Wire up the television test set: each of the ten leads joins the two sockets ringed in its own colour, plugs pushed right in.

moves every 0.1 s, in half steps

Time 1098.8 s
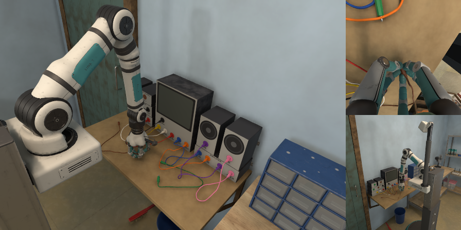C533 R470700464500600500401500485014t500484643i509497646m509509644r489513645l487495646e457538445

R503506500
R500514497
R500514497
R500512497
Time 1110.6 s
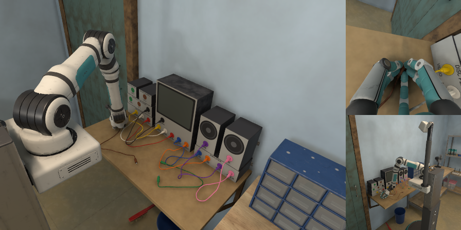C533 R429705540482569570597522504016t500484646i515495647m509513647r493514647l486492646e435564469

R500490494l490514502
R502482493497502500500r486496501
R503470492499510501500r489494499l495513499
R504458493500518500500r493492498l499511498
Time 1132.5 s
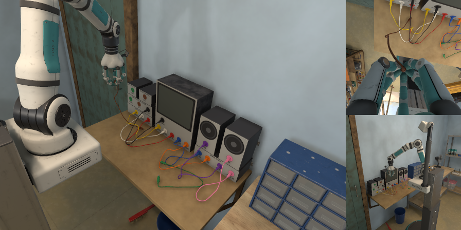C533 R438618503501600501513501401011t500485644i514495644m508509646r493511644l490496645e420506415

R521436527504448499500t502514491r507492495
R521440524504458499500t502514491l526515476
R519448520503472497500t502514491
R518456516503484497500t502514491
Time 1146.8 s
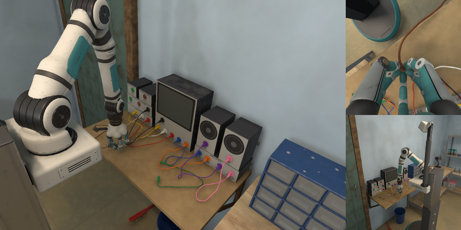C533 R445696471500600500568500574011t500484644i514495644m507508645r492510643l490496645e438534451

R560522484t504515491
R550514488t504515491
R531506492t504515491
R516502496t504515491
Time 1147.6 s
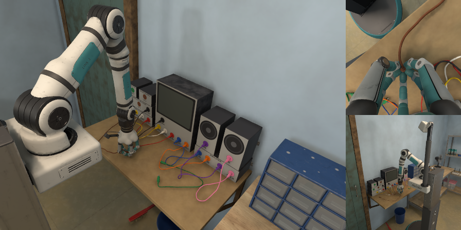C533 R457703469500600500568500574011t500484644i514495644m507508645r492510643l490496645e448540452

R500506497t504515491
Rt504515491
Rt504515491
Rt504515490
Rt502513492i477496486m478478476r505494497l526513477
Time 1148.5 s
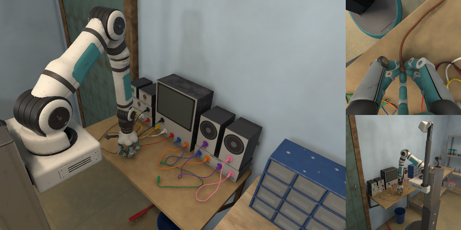C533 R457704469500600500568500574014t500482644i516495645m509510646r491511644l488494646e448541453

Rm500500499r500501499l500500499
Rt500498500i501498499m501501499r499502500l499500499
Rt500493501i506497500m504506500r496506501l493499500
Rt500491501i509496501m507511500r495507502l487497500
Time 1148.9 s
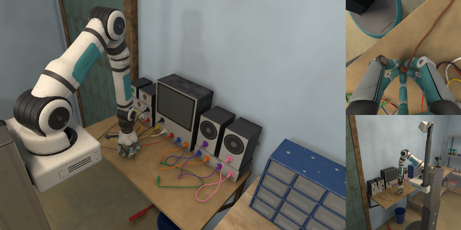C533 R457704469500600500568500574022t500478645i519493645m510513646r489514644l485494645e448541453

Rt500493501i507498502m506510501r496507502l488498501
Rt500497501r497505502l493498501
Rt500500501
Rt500501501
R500496497
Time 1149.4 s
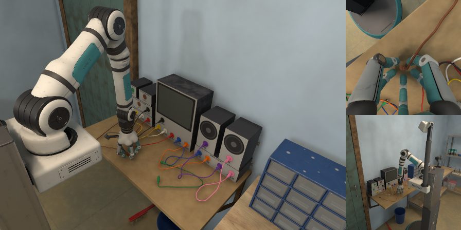C533 R457704469500600500568500574036t500473646i524492646m515521646r485520646l476492646e448541453

R500492497r499501500
R500488497
R500482497
R500468497
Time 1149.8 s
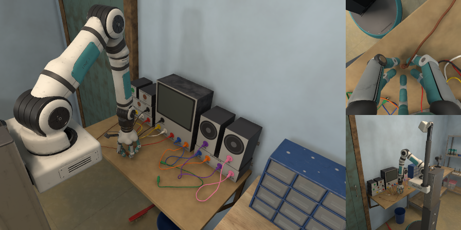C533 R457702469500600500568500574036t500474647i524492646m515521646r485521646l476492646e447539451

R500454497
R499446499
R499444496
R500462497
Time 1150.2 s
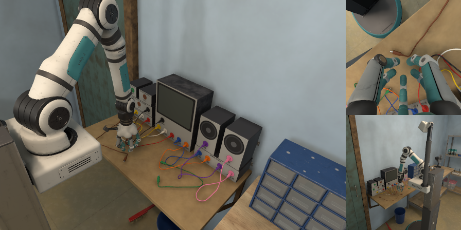C533 R456691469500600500568500574036t500474647i524492646m515521646r485521646l476492646e444530445

R500486497
hold
hold
R500498497
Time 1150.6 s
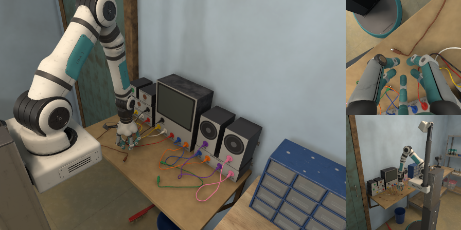C533 R456689469500600500568500574036t500474647i524492646m515521646r485521646l476492646e443529444

hold
hold
R504492501501502499500t500501500m499500500
R510486502501508499500t500504500i497501500m498497500r502497500l503502500
R517484498501524499500t500505498i494502498m496494498r504495498l506502498
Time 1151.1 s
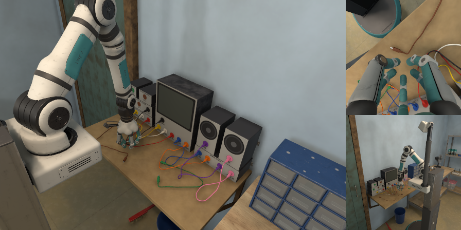C533 R458687470501600500571499570033t500476647i523492646m514520646r485520646l477492646e443527443

R524486496501540499500t500501500i499500500m500499500r501500500l500500501
R527494488499552499500t500501500i500500501m499500500r500501500l499500500
R524504479494558500500t500507497i491503496m494492496r506492496l509503496
R518514469492558500500t500500501i500500501m500500501r500500501l501500501
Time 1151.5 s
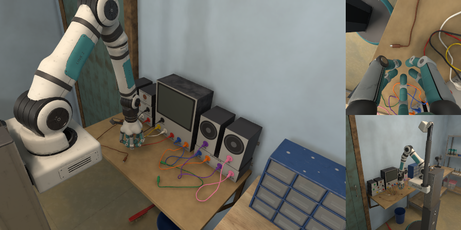C533 R463687467501600497593500536022t500481645i518494645m511515645r489516644l482494644e446527441

R509524463489554500500t500502499i496502498m498497499r502497499l504501499
R495532460487540501500t500496502i504499502m503504502r497503502l496499502
R485534462487526504500
R485524473491514503500
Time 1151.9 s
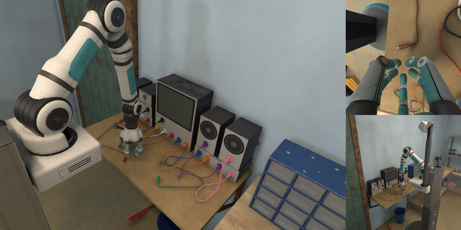C533 R462694459498599488599504510027t500478646i520494646m512517646r487517646l480493646e450533444

R490512484496506501500
R495504491
hold
hold
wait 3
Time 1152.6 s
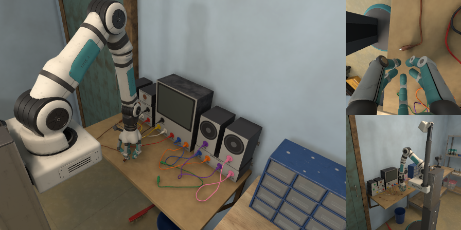C533 R461695458497599487600504508028t500478647i521493646m513518646r487518646l479493646e450534445

hold
R494500503
R486502508
R483504511500498500500
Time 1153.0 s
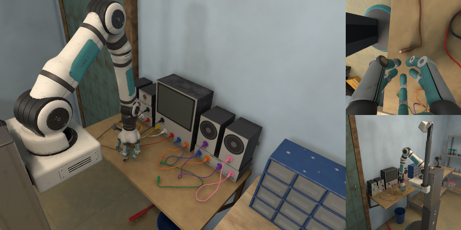C533 R459696459497599487600504509028t500478647i521493646m513518646r487518646l479493646e449534446

R481508512
R481510512
R484512512500500500500
R484516510
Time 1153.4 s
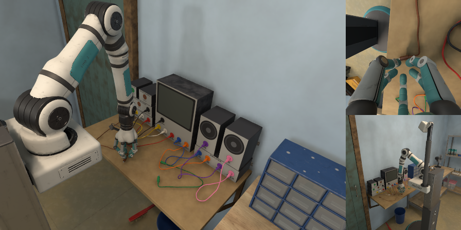C533 R455699462497599486599504509028t500478647i521493646m513518646r487518646l479493646e447537450

R486518508
R491520505
R496522501
R499520499
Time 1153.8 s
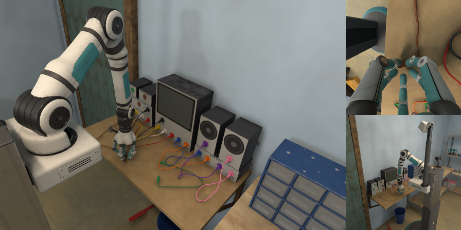C533 R453704464497599486599504509028t500478647i521493646m513518646r487518646l479493646e446541454

R499518496
R500516497
R499514499
hold
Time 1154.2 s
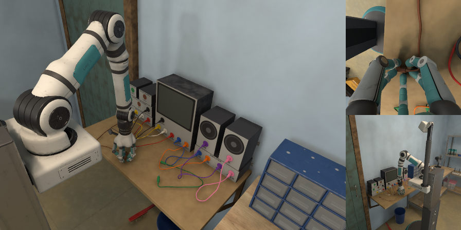C533 R453707463497599486599504509028t500478647i520494646m513518646r487518646l477493647e447544456

Rt500502500i499500500m500499500r501500500l500500501
R501502499t500505500i497501501m498497501r502497501
Rt500505500m499497501l499500500
Rt500505500i497502501m499497501r503496500
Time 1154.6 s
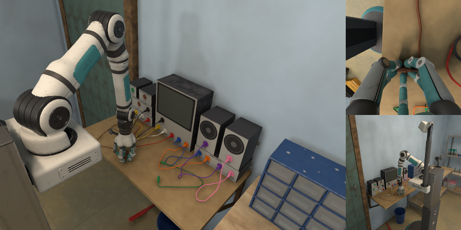C533 R453707464497599487599504509021t500482647i517493646m510516646r488516647l477493647e447544456

Rt500505500i496503501m499496501r504495500
Rt500505500i496503500m498495500r504495500
Rt500505500i501502500m501499500r503495500
R499504493r504495500
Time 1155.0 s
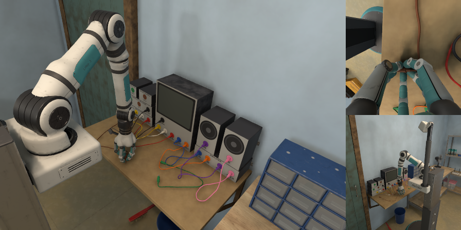C533 R453707464497599487599504509014t500487647i515493647m509515647r492511648l476493647e447544455

Rt500505497i493504496m497493496r504494496l507502497
Rt500512492i482507490m489483490r510485488l518505491
Rt500519487i472510481m483476481r516477479l527508484
Rt500520486i472511479m483475479r517475477l529509481
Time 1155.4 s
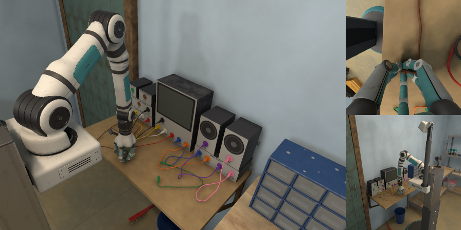C533 R453707464497599486599504509009t500489646i511494645m506512645r494510646l479494646e447545456

Ri474510480m485476480r516476478l528508482
Ri475510481
hold
hold
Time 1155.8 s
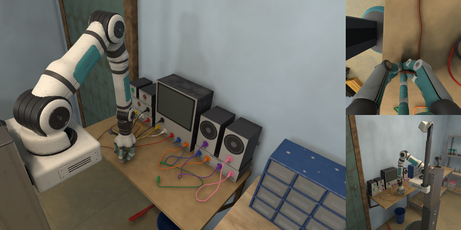C533 R453707464497599486599504509008t500489646i511495645m506511645r494510646l479494645e447545456

R500500497500496500500
R503500497500488500500
R506496497501474501500
R509494495503460500500
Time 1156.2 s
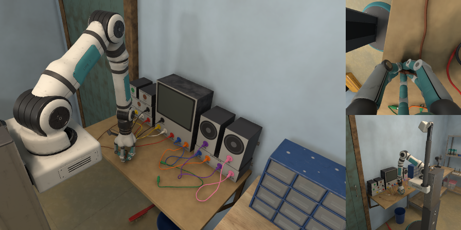C533 R454706464499599486597505523007t500489646i510495644m506510645r494510646l484494643e447544456

R513492493501450499500
R514490495500442500500m486479482r515476480l520507487
R516490496500438500500
R514492495500438500500
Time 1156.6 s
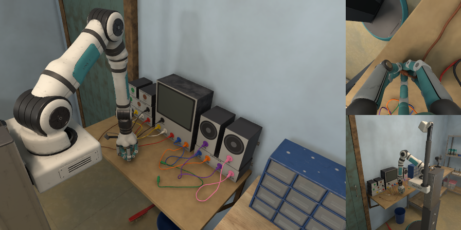C533 R457705463505599487577505563007t500489645i509496644m506509645r495511646l484495643e447543455

R513494496500438500500
R514494497500438500500
R517496498501438499500
R517498498501440499500
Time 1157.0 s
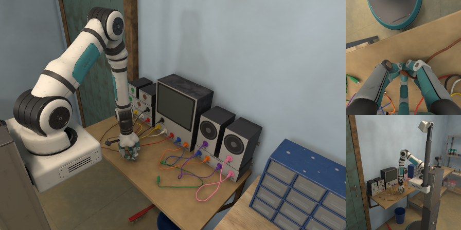C533 R461704463511599491540504592007t500489645i509496644m506509644r495511646l484495643e447542454

R516498499500440500500
R517498500500438500500
R517498500500438500500
R516498499500438500500
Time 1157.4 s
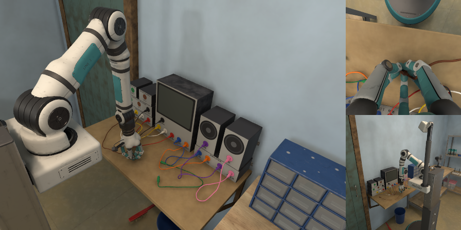C533 R464704464513599496493504600007t500489645i509496644m506509644r495511646l484495643e449541453

R513500502500438500500
R510500502501440499500
R508504500501442499500
R507508502500444500500t500518488i478508483m486481483r514477481l519506487
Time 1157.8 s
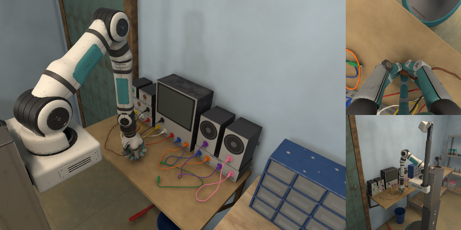C533 R467705464514599503451504587007t500489645i509496644m506509644r495511646l484495643e451542451

R504510501500452500500
R504510501500462500500
R503506500500474500500t500514492i483507488m489485488r511481486l514504492
R503506500500486500500t500516490i480508485m487482485r512479483l516505490
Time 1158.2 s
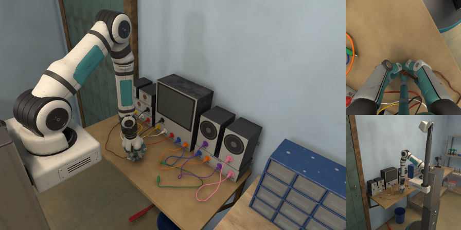C533 R467706465513599506431505572007t500489646i510496644m507509645r495511646l484495643e453543451

R501506501500494500500t500518488i477508483m486480483r514477481l519506488
R501506501t500519487i476509481m485479481r515476479l520507487
hold
hold
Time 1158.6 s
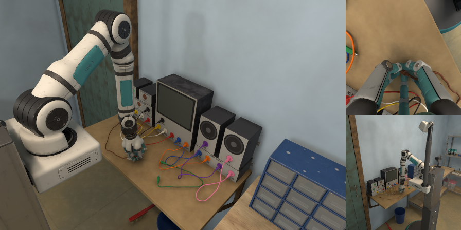C533 R467706465513599506430505571007t500489645i510496644m507509645r495511646l484495643e453543451

R501498499500500500500
hold
hold
hold
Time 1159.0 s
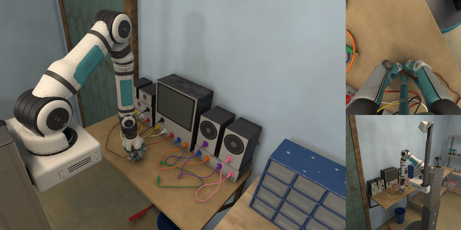C533 R467706465513599506430505571007t500489645i509496644m507509645r495511646l484495643e453543451

hold
R500498497
hold
Ri477509481r514476479
Ri478509481m486479481r513476479
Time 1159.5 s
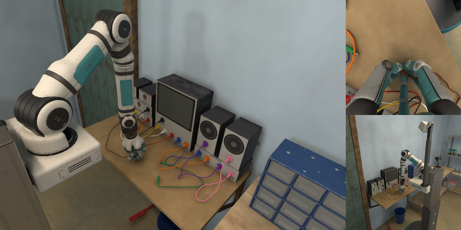C533 R467706465513599506430505571007t500489645i509496644m507509645r495511646l484495643e453543451

Rt500511493i486506490m492487490r508484489l513504493
Rt500501499i499502499m500498499r501497499l502501499
Rt500499500i502501500m502500500r499500500l499500500
Rt500499500m502500500r498500500
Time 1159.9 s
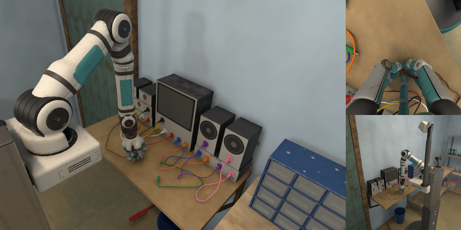C533 R467706465513599506430505571011t500487646i512496645m508510645r494513646l483495644e453543451

Rt500499499i501501499m501500499r499500499
Rt500499499r499500499l499500499
Rt500496500i503499500m502503500r498503500l496499500
Rt500490501i509497501m505507501r493508500l489496502
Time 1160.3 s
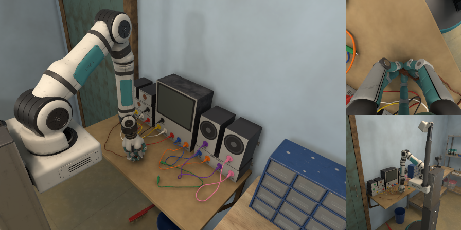C533 R467706465513599506430505571016t500484645i514496644m510512645r492514646l481494643e453543451

Rt500489501i511497502m506509501r491509500l486495503
Ri509497502r493506501l490496503
Ri506498501m503505501
Rm501503501l500500501
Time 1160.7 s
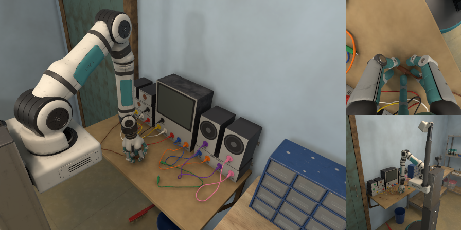C533 R467706465513599506430505571035t500475646i524492646m515520646r485521647l469490646e453543451

R500500497
R500504497l502501500
R500504500501498501500l503501500
Rl503501500
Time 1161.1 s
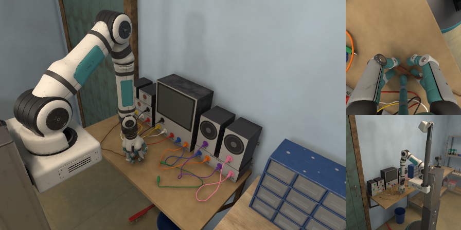C533 R467707465512599506429504571036t500475646i525492646m515520646r484521647l471491647e453543451

R501496499l503501500
R500486497i500500501l503501500
R500474497
R500460497
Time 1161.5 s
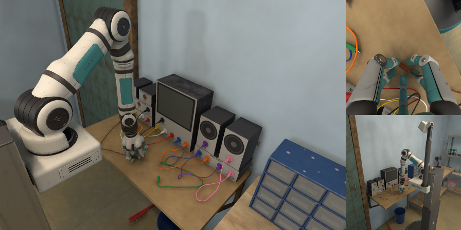C533 R467703465512599506429504571036t500475646i525492647m515521646r484521647l474492647e453541450

R500454497
R499458496
R500466497
R500470497
